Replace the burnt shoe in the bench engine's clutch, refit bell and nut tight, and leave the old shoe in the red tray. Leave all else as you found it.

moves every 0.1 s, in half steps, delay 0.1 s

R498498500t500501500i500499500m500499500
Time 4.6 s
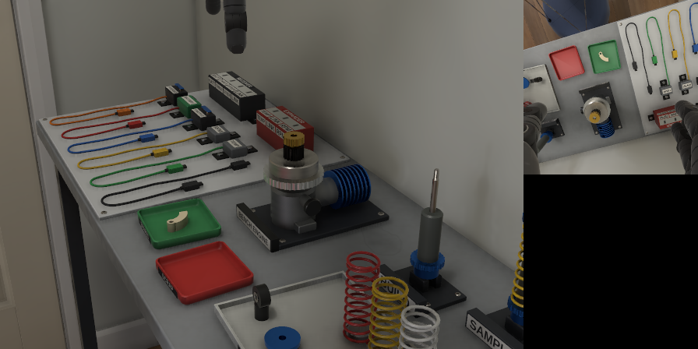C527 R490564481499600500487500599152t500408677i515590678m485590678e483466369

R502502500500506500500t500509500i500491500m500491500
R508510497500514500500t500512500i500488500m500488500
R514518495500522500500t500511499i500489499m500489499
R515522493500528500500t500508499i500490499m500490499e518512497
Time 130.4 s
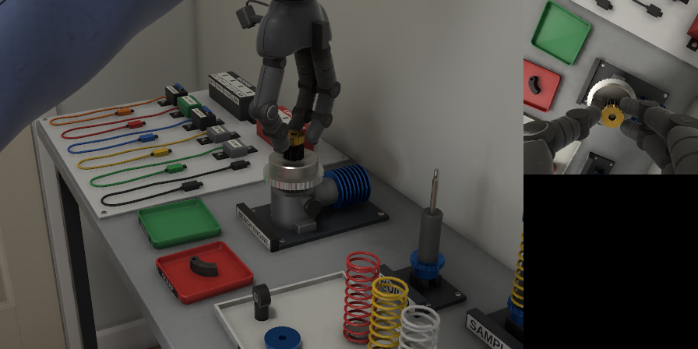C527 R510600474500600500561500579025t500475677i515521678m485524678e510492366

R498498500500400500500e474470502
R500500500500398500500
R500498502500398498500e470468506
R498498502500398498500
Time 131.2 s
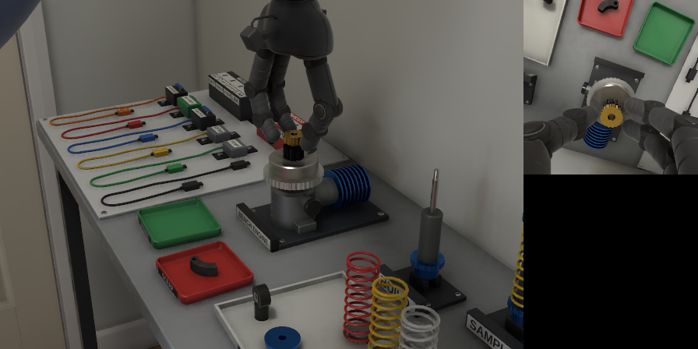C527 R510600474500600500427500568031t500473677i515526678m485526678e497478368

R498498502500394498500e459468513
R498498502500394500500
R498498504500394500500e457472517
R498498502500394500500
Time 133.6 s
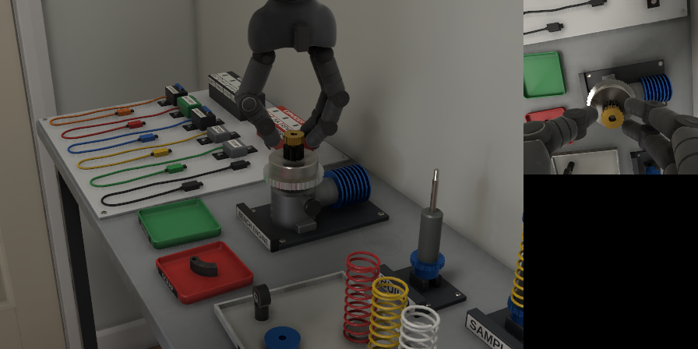C527 R510600475500600500597500523031t500473677i515526678m485526678e469460378

R496496502
hold
R498498500
hold
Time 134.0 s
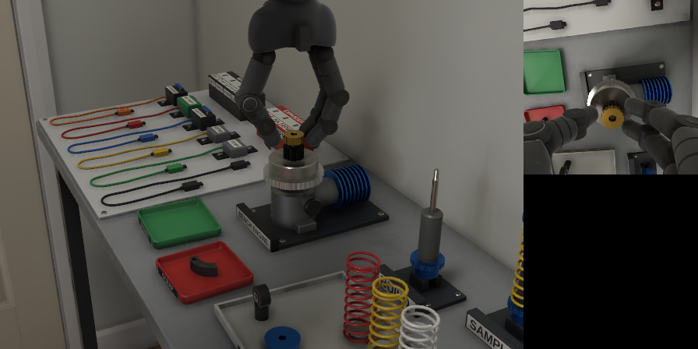C527 R510600475500600500596500527031t500473677i515526678m485526678e469460378

R498500498
R498500500
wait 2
Rt500502500m500499500
Rt500506500i500496501m500494500
hold
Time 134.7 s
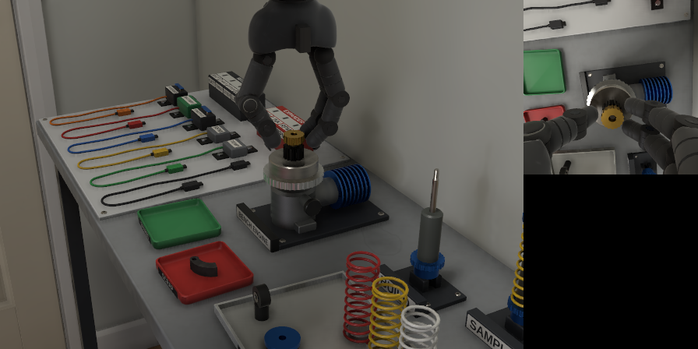C527 R510601475500600500596500527030t500473677i515526678m485526678e469460378

Rt500506500i500495500m500494500
R498498500500502500500t500506500i500494500m500494500
Rt500501500i500494500m500498500
Rt500500499i500494499m500500499
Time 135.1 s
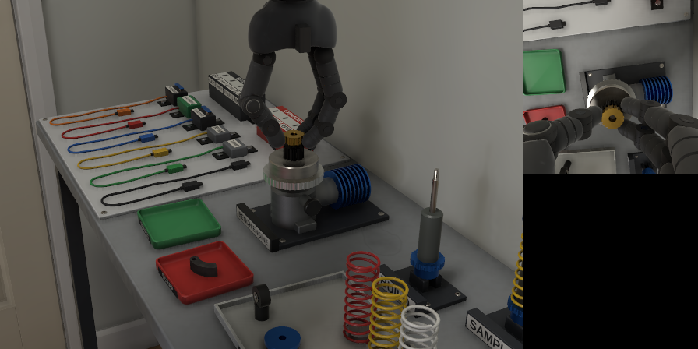C527 R510601475500600500596500527018t500479677i515521678m485520679e469460378

R498498500500502498500i500494499m500500499
R498498500500506500500t500505498i500498499m500496499
R498498500500526500500t500510497i500496498m500493498
R498498500500552500500t500511497i500494498m500491498
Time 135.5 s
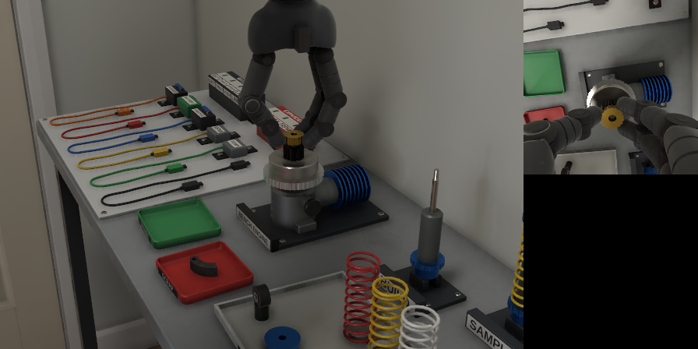C527 R510601475500600500597500525017t500479677i515517678m485519678e469460378

R498498502500580500500i500494498
R498498502500600500500t500510497i500493498
R500498502500606500500t500511496i500492497m500491497
R500498500500608500500t500513495i500491496m500490496
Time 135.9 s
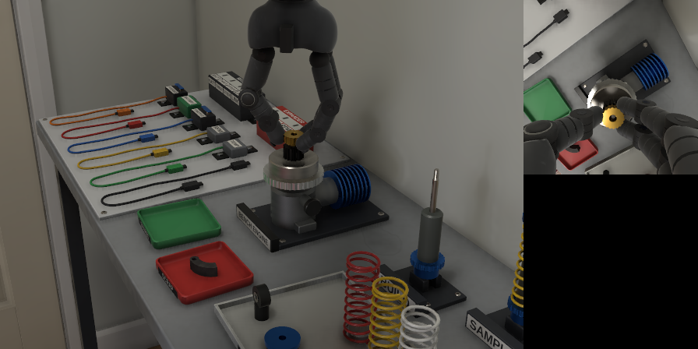C527 R510601475500600500596500471014t500481677i515517678m485518678e477464375

R498498500502608500500i500491497
R498498500500606500500
R498498500500606500500m500491497e543532491
R498498500500606500500
